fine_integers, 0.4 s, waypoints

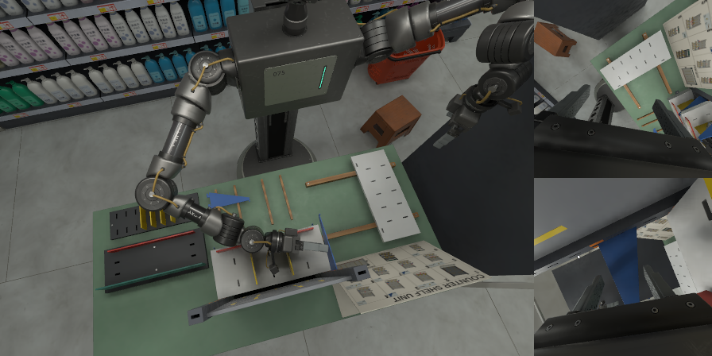R 609 -45 274, 34 94 -7, -19 0 -98, 70. L 382 381 427, 0 0 -100, 71 -70 0, 110. Base. Camera 667 -220 1109, -35 8 -93, 23 97 -1
60948,-4537,27434,-15858,4265,-1295,7002,38164,38054,42711,28984,12065,-38,11000,0,0,0

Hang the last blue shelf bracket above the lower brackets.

53792,-15287,32622,-18374,8389,-1843,7002,38088,37978,42788,28990,12068,-17,11000,4,-4,2
